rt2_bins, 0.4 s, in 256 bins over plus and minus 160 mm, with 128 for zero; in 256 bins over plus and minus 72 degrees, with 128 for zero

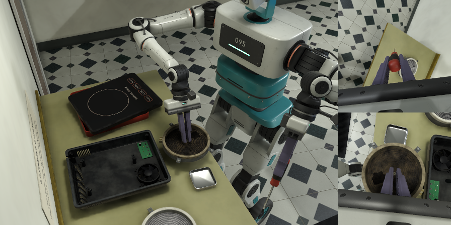R 408 14 80, 15 38 -91, 93 -36 0, 9. L 410 403 272, 45 14 -88, 85 25 47, 27. Base. Camera 1034 655 1035, -47 -56 -68, -77 64 0

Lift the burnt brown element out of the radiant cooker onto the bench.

0 128 128 99 128 128 128 254 128 128 128 128 128 128 255 128 128 128
